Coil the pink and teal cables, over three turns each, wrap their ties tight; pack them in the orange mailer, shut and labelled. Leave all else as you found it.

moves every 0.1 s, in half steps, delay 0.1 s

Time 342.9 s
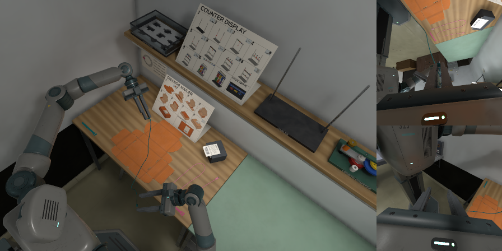C555 R477781337418557505509503600053e551801276 L477762441547558434582500558010e371740445

R571606581509536465500e493516475 L464412460
R580590593511538469500e493516485 L454418447
R586570603513538472500e494510499 L446430438
R589550611515538473500e494506512 L440440430
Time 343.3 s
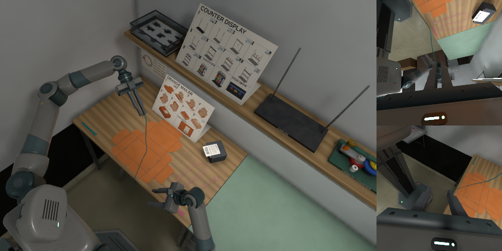C555 R490800351434571524530496595053e550804270 L471747434547558434582500558010e366733445

R592526618517538476500e495500526 L437454420
R594504624520538480500 L433468410
R591482627523538484500 L433484405
R584464627525538490500e492498552 L438496401
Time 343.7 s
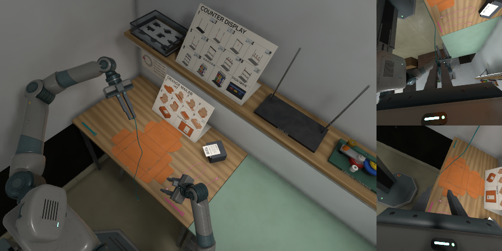C555 R506805371451576543548482586053e550804273 L460739420547558434581499558010e353730443

R576442623529538495500e484506561 L447512399
R566424621532536498500 L453524397
R555404617538534503500 L462540395e453514488
R545388610542530508500 L470556394e460520491
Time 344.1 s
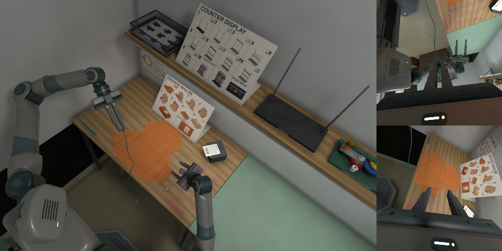C555 R519796392464569563564468570053e548804282 L451742404547558434581499558010e340732441

R529374596544526514500 L483572397e472520494
R514362583543522520500 L492584402
R496354566543516522500 L505596412
R483352549542510525500 L515608422
